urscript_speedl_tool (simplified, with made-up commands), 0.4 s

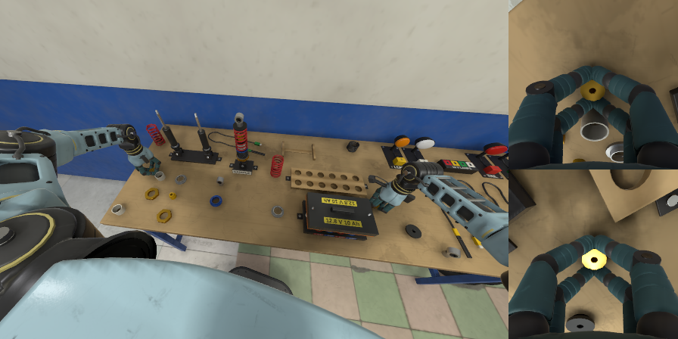R 485 629 278, 0 100 0, 60 0 80, 0, tips 19 -5 131, 19 7 131, -19 7 131, -19 -5 131. L -464 629 445, -1 100 0, 60 0 80, 0, tips 19 4 131, 19 -7 131, -19 -6 130, -19 6 129. Base. Camera 1445, 0 81 58, 100 0 0

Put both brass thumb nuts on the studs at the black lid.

right: speedl(in_tool([0.001, -0.001, -0.038, 0.00, 0.00, 0.00]), a=5)
right: rq_move(254)
right: set_thumb([0.000, 0.003, -0.001])
right: set_index([0.000, -0.004, -0.003])
right: set_middle([0.000, -0.005, -0.003])
right: set_ring([0.000, 0.004, -0.002])
left: speedl(in_tool([0.000, -0.001, -0.038, 0.00, 0.00, 0.00]), a=5)
left: rq_move(254)
left: set_thumb([0.000, 0.000, 0.000])
left: set_index([0.000, 0.000, 0.000])
left: set_middle([0.000, 0.000, 0.000])
left: set_ring([0.000, 0.000, 0.000])
set_base([0.000, 0.000, 0.000])
